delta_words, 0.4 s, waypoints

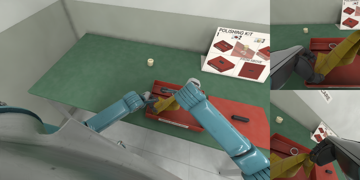R 244 478 328, 14 97 18, 60 -23 77, 0, tips 14 40 123, 24 52 126, 6 59 124. L 110 600 331, 58 80 -14, 5 -21 -98, 56, tips 15 -11 124, 21 -82 126, 4 -82 125. Base. Camera 675, 0 81 59, 100 0 0

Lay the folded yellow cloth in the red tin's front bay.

R right 0 close 1t501506498i498493497m500499499 L right 30 down 33 near 3 tipaway 0t500499500i500500499m500500500 B500500500
